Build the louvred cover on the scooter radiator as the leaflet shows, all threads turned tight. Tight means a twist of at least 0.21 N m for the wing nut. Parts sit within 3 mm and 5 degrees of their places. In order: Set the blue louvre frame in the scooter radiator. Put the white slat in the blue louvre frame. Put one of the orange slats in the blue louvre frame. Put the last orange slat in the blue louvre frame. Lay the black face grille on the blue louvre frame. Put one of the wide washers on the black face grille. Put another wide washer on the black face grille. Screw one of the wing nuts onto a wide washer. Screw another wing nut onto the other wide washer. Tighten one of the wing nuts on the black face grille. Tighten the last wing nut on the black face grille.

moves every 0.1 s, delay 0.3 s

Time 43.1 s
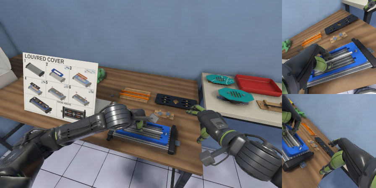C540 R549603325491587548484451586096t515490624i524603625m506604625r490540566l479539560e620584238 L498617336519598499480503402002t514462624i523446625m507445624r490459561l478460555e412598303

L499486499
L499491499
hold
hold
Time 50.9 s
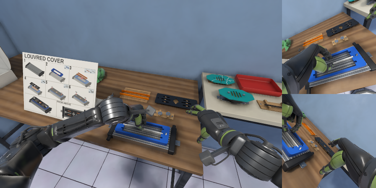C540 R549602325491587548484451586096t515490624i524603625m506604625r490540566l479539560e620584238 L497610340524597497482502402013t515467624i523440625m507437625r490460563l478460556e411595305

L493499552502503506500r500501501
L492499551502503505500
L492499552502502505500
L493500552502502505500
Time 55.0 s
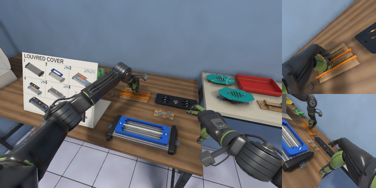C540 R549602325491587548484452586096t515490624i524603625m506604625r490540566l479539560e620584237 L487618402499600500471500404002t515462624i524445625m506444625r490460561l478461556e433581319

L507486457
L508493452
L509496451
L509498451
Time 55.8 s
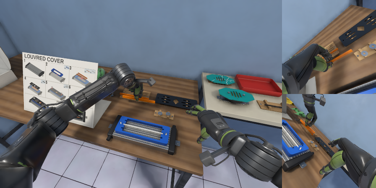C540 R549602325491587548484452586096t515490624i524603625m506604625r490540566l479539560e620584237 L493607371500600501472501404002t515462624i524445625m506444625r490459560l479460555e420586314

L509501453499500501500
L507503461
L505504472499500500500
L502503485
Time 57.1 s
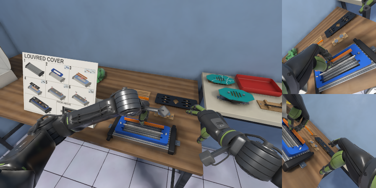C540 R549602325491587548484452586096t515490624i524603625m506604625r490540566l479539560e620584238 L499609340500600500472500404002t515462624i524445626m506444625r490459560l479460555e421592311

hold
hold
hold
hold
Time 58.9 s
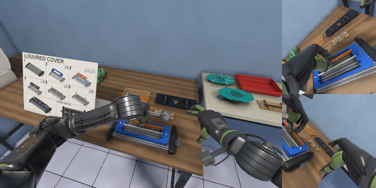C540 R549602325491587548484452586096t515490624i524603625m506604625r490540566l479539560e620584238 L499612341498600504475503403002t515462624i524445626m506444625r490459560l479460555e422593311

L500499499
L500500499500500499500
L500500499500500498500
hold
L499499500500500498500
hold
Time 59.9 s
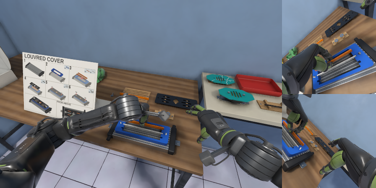C540 R549602325491587548484452586096t515490624i524603625m506604625r490540566l479539560e620584238 L499613341501600503475504403002t515462624i524445626m506444625r490459560l479460555e420594310

Lt500499500i500501500m500501500
Lt500501500i500499500m500499500
Lt500503500i500496500m500496500
Lt500504500i500496500m500496500
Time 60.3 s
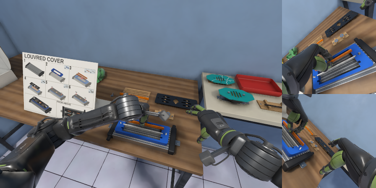C540 R549602325491587548484452586096t515490624i524603625m506604625r490540566l479539560e620584237 L499613341501600504475504403003t514462624i524445626m506444625r490459560l479460555e420593310

Lt500503500i500495500r500500501l500500501
Li500495500
Li500496500
Li500499500
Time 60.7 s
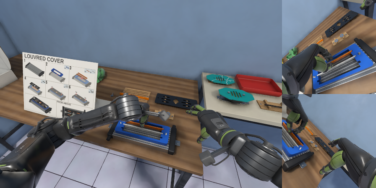C540 R549602325491587548484452586096t515490624i524603625m506604625r490540566l479539560e620584238 L499613341501600504475504403010t514466624i524441625m506440625r490459561l479460555e421593310

Lm500499500r500500502l500500501
Lt500501500
Ll500500501
Lr500501501
L499498499l501501501
L499491499
L499485502r500500501
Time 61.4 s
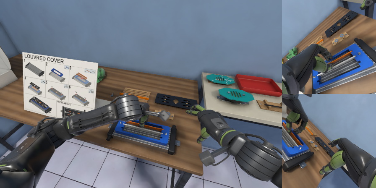C540 R549602325491587548484452586096t515490624i524603625m506604625r490540566l479539560e620584238 L499613341501600504475504403013t514467624i524438625m506439625r490459563l478460557e421593310

L497488515t501500500r500500501l500500501
L493495529499500500500r500500502l500500502
L489499541499501500500e492488503
L487500548t500501500
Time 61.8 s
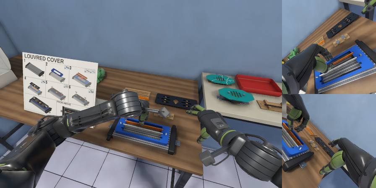C540 R549602325491587548484451586096t515490624i524603625m506604625r490540566l479539560e620584238 L499609343501600503475504403013t514467624i524438625m506439625r490460564l479461558e421592311

L486500550
L486500551500500500500
L487500551
L488500551500501500500
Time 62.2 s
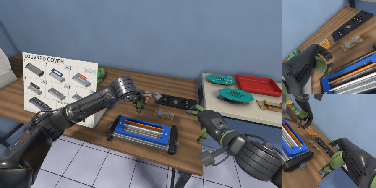C540 R549603325491587548484452586096t515490624i524603625m506604625r490540566l479539560e620584237 L494609363500600502474502404014t515468624i524438625m506439625r490460566l478461560e419587313

L488503551500501500500
L488506547
L491511534500500500500
L495514520
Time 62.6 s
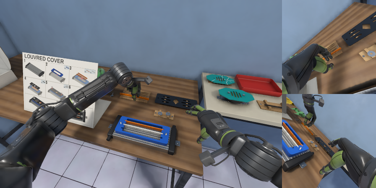C540 R549603325491587548484452586096t515490624i524603625m506604625r490540566l479539560e620584237 L488609385500600500473500404014t515468624i524438625m506439625r490460566l478461560e423583316

L498510508
hold
hold
hold
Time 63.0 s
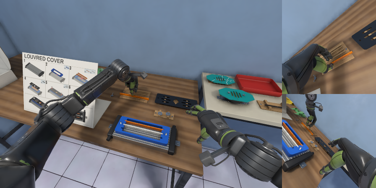C540 R549603325491587548484452586096t515490624i524603625m506604625r490540566l479539560e620584237 L485614396500600499473499404014t515468624i524438625m506439625r490460566l478461560e427583318

hold
L500502498
L500505497501501499500
L500507498
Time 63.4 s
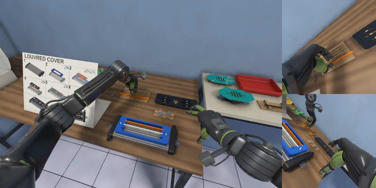C540 R549603325491587548484452586096t515490624i524603625m506604625r490540566l479539560e620584237 L485614396500600500473500404014t515468624i524438625m506439625r490460566l478461560e427583318

L500507499
L500507499
L500506499
L500503499
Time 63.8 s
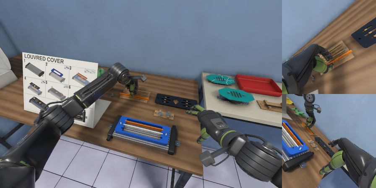C540 R549603325491587548484452586096t515490624i524603625m506604625r490540566l479539560e620584237 L485618396500600500472501404014t515468624i524438625m506439625r490460566l478461560e426584317

hold
hold
hold
hold
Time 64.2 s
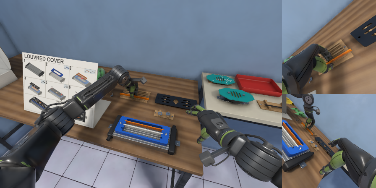C540 R549603325491587548484452586096t515490624i524603625m506604625r490540566l479539560e620584237 L485620396500600500472500404014t515468624i524438625m506439625r490460566l478461560e426585316

Lt500496500i500505500m500504500
hold
Lt500496500i500505500m500505500
Lt500496500i500505500m500505500
Li500505500m500505500
Lt500496500i500506500m500505500
Lt500498499i500502499m500501499
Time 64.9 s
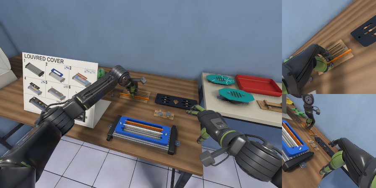C540 R549603325491587548484452586096t515490624i524603625m506604625r490540566l479539560e620584237 L486619396500600500472500404004t515464624i524444626m506444625r490460566l478461560e426585316

Lt500496498r500500498l501500498
Lr500500497
Lt501495499i499502499m500502499l501500497
Li499503499r500500497
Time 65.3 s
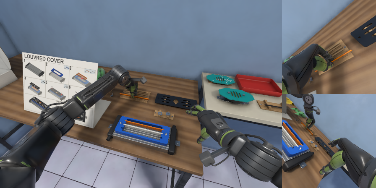C540 R549603325491587548484452586096t515490624i524603625m506604625r490540566l479539560e620584237 L485619396500600500472501404002t515463624i524446626m506446625r490460566l479461559e426585316

hold
Lr500499498l500499498
L499495499
L499488499
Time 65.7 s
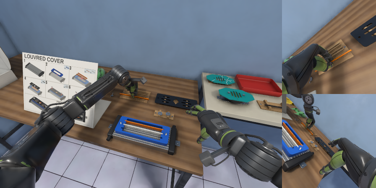C540 R549603325491587548484452586096t515490624i524603625m506604625r490540566l479539560e620584237 L486619396500600500472500404001t515462624i524446625m506446625r490460562l479461556e426585316

L500481496e497491504
L502476489
L503476478
L505480466
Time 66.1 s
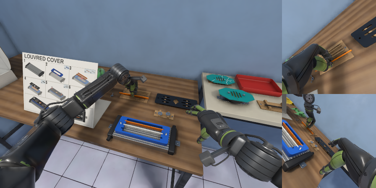C540 R549602325491587548484452586096t515490624i524603625m506604625r490540566l479539560e620584237 L485615395500600501472501404001t515462624i524446625m506446625r490459561l479460555e426583317

L506488458
L507494456499500501500
L507498455
L507499455
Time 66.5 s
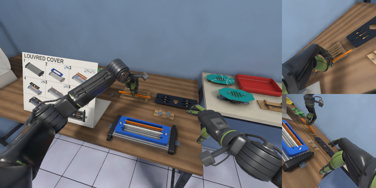C540 R549602325491587548484451586096t515490624i524603625m506604625r490540566l479539560e620583237 L488607382501600501472501404001t515462624i524446625m506446625r490459561l479460555e420583315

L507499454
L507499454e495504495
L507499454
L507499455
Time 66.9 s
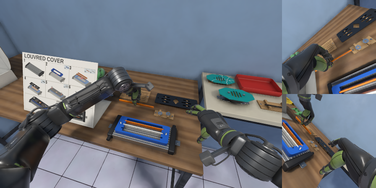C540 R549602325491587548484452586096t515490624i524603625m506604625r490540566l479539560e620583237 L491607363500600501472501404001t515462624i524446625m506446625r490459561l479460555e416586312

L508500454
L507500455
L506502462
L505504471
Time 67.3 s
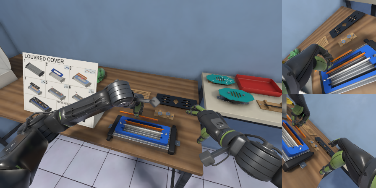C540 R549603325491587548484452586096t515490624i524603625m506604625r490540566l479539560e620584237 L494607343500600501472501404001t515462624i524446625m506446625r490459561l479460555e416589311

L502504482
L500501492
hold
L500499499
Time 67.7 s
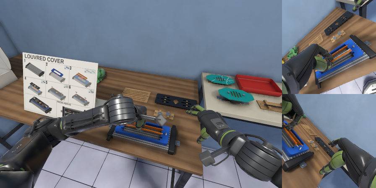C540 R549603325491587548484452586096t515490624i524603625m506604625r490540566l479539560e620584238 L496609331500600501472501404001t515462624i524446625m506446625r490459561l479460555e419593310

hold
hold
L500500501496500501500
L500500502493500502500
L501500502492500502500e504493506
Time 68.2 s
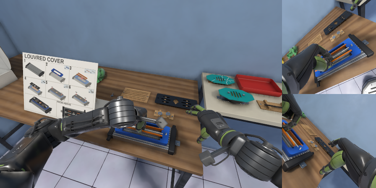C540 R549603325491587548484451586096t515490624i524603625m506604625r490540566l479539560e620584238 L496609330500600500472500404001t515462624i524446625m506446625r490459561l479460555e419593310

L501500501491499502500
L500500501491499502500e502490507
L500499501492500502500
L500499502492500502500e501490506
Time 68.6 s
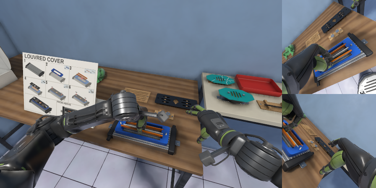C540 R549603325491587548484452586096t515490624i524603625m506604625r490540566l479539560e620584237 L496610331497599488473488404001t515462624i524446625m506446625r490459561l479460555e421591312

L500500501491500501500
L500500501492500501500e501491505
L500500501493500502500
L500499501496500501500
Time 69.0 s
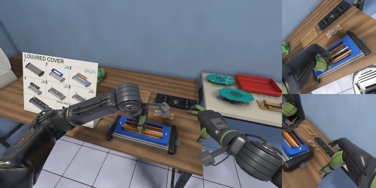C540 R549602325491587548484451586096t515490624i524603625m506604625r490540566l479539560e620584237 L497610331495597475474475407001t515462624i524446625m506446625r490459561l479460555e422587314

hold
hold
hold
hold
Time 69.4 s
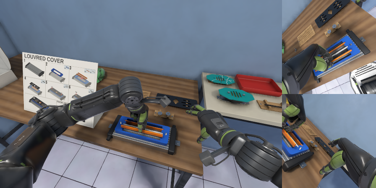C540 R549602325491587548484451586096t515490624i524603625m506604625r490540566l479539560e620584237 L497610331493595469474468409001t515462624i524446625m506446625r490459561l479460555e422585315

L499500500e497495501
L498501500500499501500e496491503
L498501500e497492503
L499501500e497493502
L500502499
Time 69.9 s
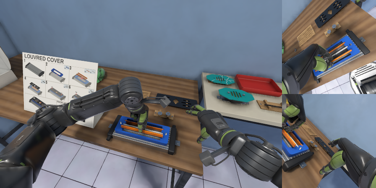C540 R549602325491587548484452586096t515490624i524603625m506604625r490540566l479539560e620584237 L496610331493595469475468409001t515462624i524446625m506446625r490459561l479460555e421583316

L500504499
L500504499
L499503499
L499502499
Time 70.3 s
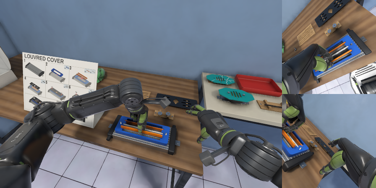C540 R549602325491587548484451586096t515490624i524603625m506604625r490540566l479539560e620584237 L496612331493595469475468409001t515462624i524446625m506446625r490459561l479460555e421582316

hold
hold
Lt500496499i500501500
Lt500499500m500501500
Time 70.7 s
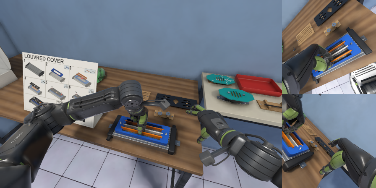C540 R549602325491587548484452586096t515490624i524603625m506604625r490540566l479539560e620584237 L496613331493595469475468409001t515462624i524446625m506446625r490459561l479460555e420582316

Lt500501500i500499500m500499500
Lt500503500i500497500m500497500
Lt500505500i500494500m500494500
Li500494500m500493500r500500502l500500502
Lm500493501r500501503
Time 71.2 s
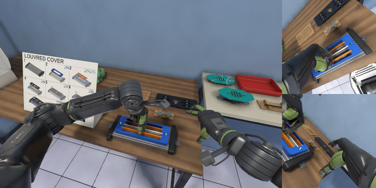C540 R549602325491587548484452586096t515490624i524603625m506604625r490540566l479539560e620584237 L496613331493595469475468409003t515464625i524445626m506445625r490459561l479460555e420582316

Lm500493501r500500504
L500500500i500498500r500500502l500500502
Lm500494502r500500502
Lm500494502
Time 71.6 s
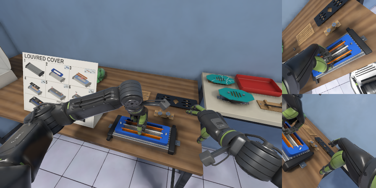C540 R549602325491587548484451586096t515490624i524603625m506604625r490540566l479539560e620584238 L496613331493595469475468409012t515468625i524440625m506441624r490460563l478460557e420582316

Ll500501501
Li500497501m500493503
hold
Ll501501501
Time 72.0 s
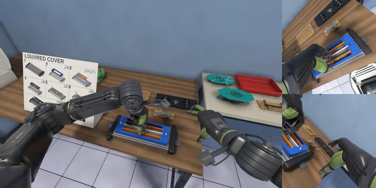C540 R549602325491587548484451586096t515490624i524603625m506604625r490540566l479539560e620584238 L496613332493595469475468409013t515468625i524440625m506440624r490460566l478460558e420582316

R499499506498501500500 L499496500m501493503
R498500517496504500500 L499488500e500491504
R496501529493506500500 L493484501501501499500i500500499e491483503
R495501539491508500500 L483484501502502499500m500503500e480481499
R495500545490510500500 L470485501507505497500i500501500m500505499
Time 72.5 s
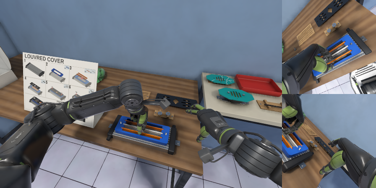C540 R549603329492589545486454588096t515490624i524603625m506604625r490540566l479539560e618584242 L496610332493595469475468408017t515468625i524437626m507434627r490460566l479461560e420581317

R494501547489511500500e471492548 L457486502513509493500m500505498
R494501547489511500500 L450488502516511492500
R495501548489511500500 L449489502516510493500
R496502549489511500500 L450489502515509493500
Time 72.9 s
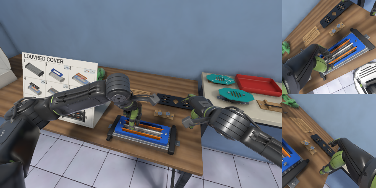C540 R547604347497595531499469595096t515490624i524603625m506604625r490540566l479539560e607583261 L484604333496598480466480408015t515468625i524438626m507438626r490460566l479461560e404574311

R497502549489511500500 L451490503514509493500
R498502545489511501500 L455490503513509493500
R499503539490510501500 L462491502511508494500
R500504534491509500500 L468492501509506495500
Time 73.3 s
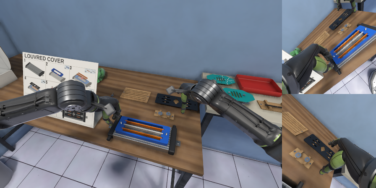C540 R546606368500599514515486598096t515490624i524603625m506604625r490540566l479539560e591577279 L463600335505600503452505412015t515468625i524438626m507439625r490460566l479461560e377562286

R500506527494506500500 L474493502508505496500
R500508519 L480494502507504497500
R501507510501501499500 L489496501504502498500
hold
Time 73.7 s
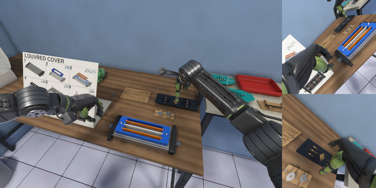C540 R545608382500600499527501596096t515490624i524603625m506604625r490540566l479539560e572569290 L448598337512598516444520420015t515468625i524438626m507439625r490460566l479461560e369543264

hold
hold
hold
hold
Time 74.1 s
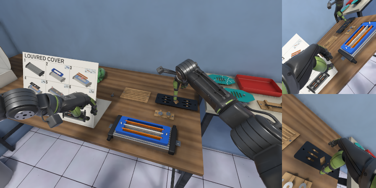C540 R545610385500600500527500596096t515490624i524603625m506604625r490540566l479539560e568568291 L445597337514597519443524422015t515468625i524438626m507439625r490460566l479461560e369539260

hold
hold
R502498499 L502498498
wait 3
R503507494500501501500
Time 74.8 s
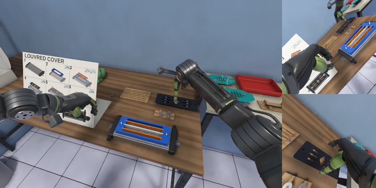C540 R545610385500600500527500596096t515490624i524603625m506604625r490540566l479539560e569568291 L446597337514597519443524422015t515468625i524438626m507439625r490460566l479461560e369539260

R505516491
R506522491e510512494
R504522494
R502521497500501500500
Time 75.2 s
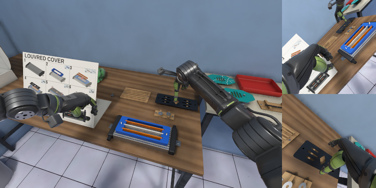C540 R546614383500600500528500596096t515490624i524603625m506604625r490540566l479539560e571571290 L446597337515597519443524422015t515468625i524438626m507439625r490460566l479461560e369539260

R501517499
R500509499
hold
hold
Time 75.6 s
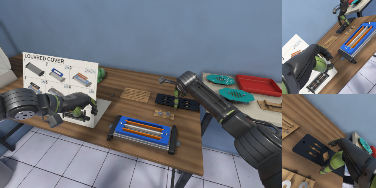C540 R547623382500600500529500596096t515490624i524603625m506604625r490540566l479539560e572575288 L446597337514597519443524422015t515468625i524438626m507439625r490460566l479461560e369539260

Rt500507501i500496500m500495500
hold
Rt500506500i500496500m500495500
Rt500504500i500495500m500495500
Rt500504500i500495500m500495500
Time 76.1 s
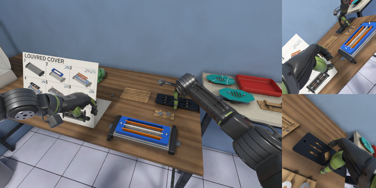C540 R547624382500600500529500596089t515495625i524599626m506600625r490540566l479539560e572576288 L446597337514597519443524422015t515468625i524438626m507439625r490460566l479461560e369539260

Rt500505500i500495500m500495500
Rt499500500i500501500m501500500
Rt500505501i500498501m500498500r500500499l500500499
Rt500512501i499495501m500495500r500500497l501500497
Rt501516501i499492501m500492500
